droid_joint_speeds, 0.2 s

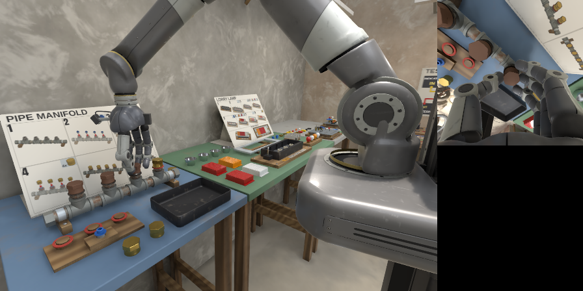R joints 0 34 9 93 -24 62 59, 642 67 963, 0 -1 -100, 43 -90 1, 29, tips 0 -24 175, 30 18 176, 0 28 178, -30 17 176. Torso joints 758. Base. Camera 119 510 1199, 45 -85 -27, -89 -47 -1

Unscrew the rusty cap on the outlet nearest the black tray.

[0.33, 0.04, 0.42, 0.00, -0.26, 0.03, -1.92, 0.91, 0.000, -0.015, 0.009, 0.000, 0.008, 0.006, 0.000, 0.006, 0.005, 0.000, 0.002, 0.005, 0.000, 0.000, 0.000, 0.00]
